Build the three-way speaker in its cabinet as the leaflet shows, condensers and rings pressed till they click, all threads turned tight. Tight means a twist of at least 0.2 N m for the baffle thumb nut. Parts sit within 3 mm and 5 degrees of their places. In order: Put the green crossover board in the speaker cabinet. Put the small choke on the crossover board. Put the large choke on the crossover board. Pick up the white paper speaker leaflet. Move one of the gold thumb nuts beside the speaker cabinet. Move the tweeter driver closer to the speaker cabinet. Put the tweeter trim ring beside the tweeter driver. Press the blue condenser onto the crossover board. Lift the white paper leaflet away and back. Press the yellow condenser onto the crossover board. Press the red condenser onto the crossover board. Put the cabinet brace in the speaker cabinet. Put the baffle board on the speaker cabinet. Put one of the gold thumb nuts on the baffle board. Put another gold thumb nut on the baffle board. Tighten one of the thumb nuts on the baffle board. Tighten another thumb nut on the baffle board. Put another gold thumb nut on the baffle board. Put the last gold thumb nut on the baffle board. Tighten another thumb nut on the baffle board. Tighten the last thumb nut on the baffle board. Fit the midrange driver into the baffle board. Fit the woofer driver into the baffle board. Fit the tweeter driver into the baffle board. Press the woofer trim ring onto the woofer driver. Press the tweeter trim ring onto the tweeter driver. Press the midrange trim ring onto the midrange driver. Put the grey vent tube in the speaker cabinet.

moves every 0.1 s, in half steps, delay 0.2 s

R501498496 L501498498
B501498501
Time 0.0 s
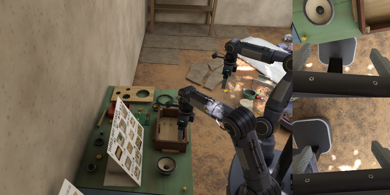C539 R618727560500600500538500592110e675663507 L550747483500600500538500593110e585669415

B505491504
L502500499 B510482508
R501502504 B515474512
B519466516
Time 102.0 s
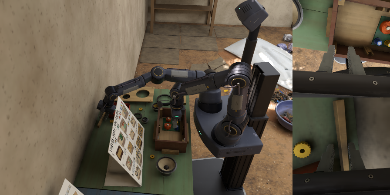C539 R433806572468595507408467520025e524738597 L543763510500600500503500600023e603662481

hold
R502498499500500500474 L502498501500500500514
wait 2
R504498501
L502500499
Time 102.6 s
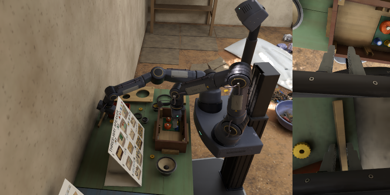C539 R433806572468595507408467520011e524738597 L543763510500600500503500600023e603662481

hold
R502492501 L501496496500498500500
R504466501 L492484477500484500500
R508434502500502500500 L484470454500466500500
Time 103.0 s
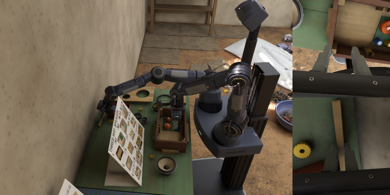C539 R433806572468595507408467520011e524738597 L543763510500600500502500600037e603662481

R526416511501512498500 L477462440499448502500
R548414522499522496500e513434545 L475460433500432500500
R571428536498530493500e523432568 L475458431500424500500
R587446545496534491500 L475458433498424499500
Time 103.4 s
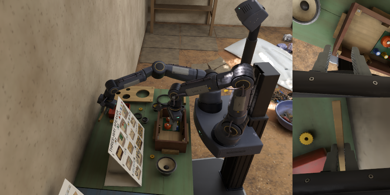C539 R438790574470595509409468528011e526726604 L538755498500600500466499594037e606662478

R597458547496534491500 L477462440498432499500
R599466546496534491500 L481468449500444500500
R602470536494536490500 L491480471499468502500
R607472525494536492500e548444551 L499492489
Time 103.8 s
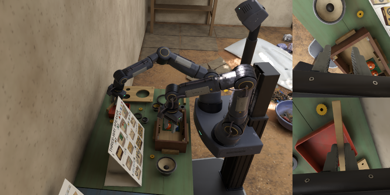C539 R457781584478597513418474550011e534710620 L533747484500600500424500565037e606662477

R610476501494536492500e544450535
R609484480494536492500e536456518 L502500501500500500500
R605490456494536492500e527464501
R599496442493534494500e517470490
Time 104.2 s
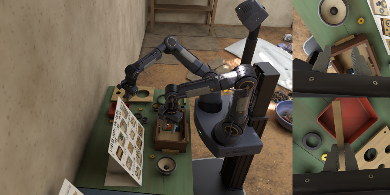C539 R480776585486598514433480572011e544698628 L532746483500600500421500561037e607662477

R592498436493534494500e511476482
R591498434493534494500e508478479
R594498430493536496500e508480477
R594500430491536495500
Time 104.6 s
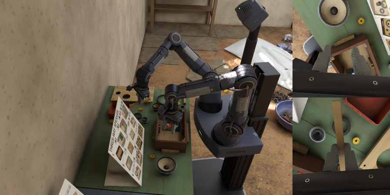C539 R500775572493599512453486587011e548692625 L532746483500600500421500561037e606662477

R591500432491534495500
R589498433490534497500
R591498432492534498500
R589500433492534498500
